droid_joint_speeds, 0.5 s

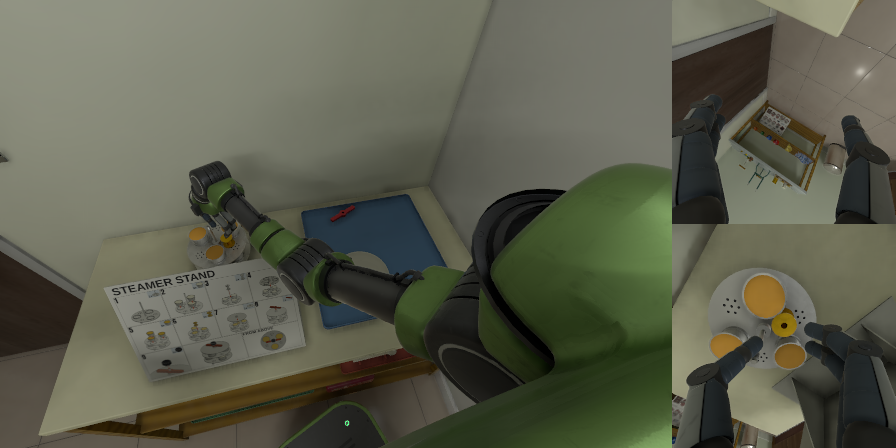R joints -14 44 57 10 -64 163, 749 -39 165, -3 -2 -100, -87 -49 4, 46, tips 0 -32 146, 12 30 147, -12 31 147. L joints 35 20 96 -25 -110 -44, 530 584 169, 50 30 -81, -87 19 -46, 126, tips 0 75 145, 12 -74 147, -12 -74 147. Torso joints 709. Base. Head -33 51. Camera 99 -39 869, 52 -34 -78, -54 -84 0

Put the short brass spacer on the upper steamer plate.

[0.00, 0.00, -0.07, 0.01, 0.07, -0.02, 0.64, 0.000, 0.000, 0.000, 0.000, 0.000, 0.000, 0.000, 0.000, 0.000, 0.00, 0.00, 0.00, 0.00, 0.00, 0.00, 0.00, 0.000, 0.000, 0.000, 0.000, 0.000, 0.000, 0.000, 0.000, 0.000, 0.000, 0.000, 0.000, 0.000, 0.00, 0.00]
